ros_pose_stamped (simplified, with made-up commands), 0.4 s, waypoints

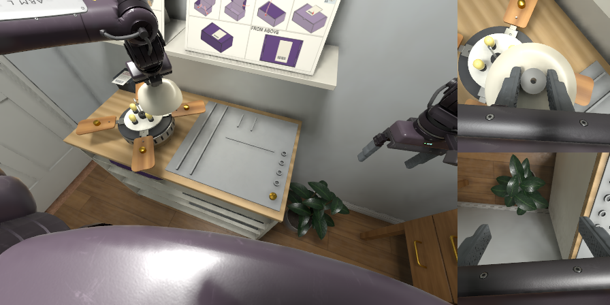R 434 -359 1091, 0 0 -100, 0 100 0, 110. L 598 355 1133, 50 41 -76, 64 -77 0, 31. Base. Head 10 57. Camera 125 11 1497, 53 10 -84, 18 -98 0
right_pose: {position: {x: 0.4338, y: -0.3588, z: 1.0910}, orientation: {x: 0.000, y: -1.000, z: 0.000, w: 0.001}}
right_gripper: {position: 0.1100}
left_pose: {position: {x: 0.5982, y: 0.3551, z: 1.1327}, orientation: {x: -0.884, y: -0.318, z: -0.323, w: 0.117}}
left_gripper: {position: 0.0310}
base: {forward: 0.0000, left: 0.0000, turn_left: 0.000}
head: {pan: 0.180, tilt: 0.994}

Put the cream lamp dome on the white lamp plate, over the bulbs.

right_pose: {position: {x: 0.4337, y: -0.3577, z: 1.0919}, orientation: {x: 0.000, y: -1.000, z: 0.001, w: 0.001}}
left_pose: {position: {x: 0.6015, y: 0.4663, z: 1.1056}, orientation: {x: -0.882, y: -0.319, z: -0.326, w: 0.117}}
left_gripper: {position: 0.0216}
base: {forward: -0.0001, left: 0.0001, turn_left: 0.000}
